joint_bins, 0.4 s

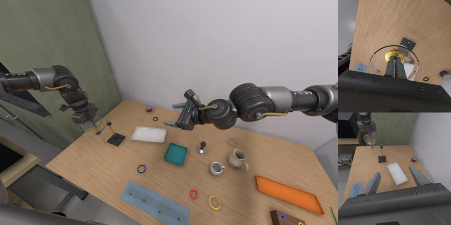R joints 101 26 -96 126 -31 -30 97, 491 58 383, 42 77 -48, 90 -30 30, 80. L joints 120 57 -133 96 -71 14 -146, 490 495 237, -1 0 -100, 100 -1 -1, 4. Torso joints 768. Head 9 41. Camera 134 13 712, 74 11 -66, 15 -99 0

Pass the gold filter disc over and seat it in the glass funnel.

128 128 128 128 128 128 128 185 127 128 128 128 128 128 128 1 128 128 128
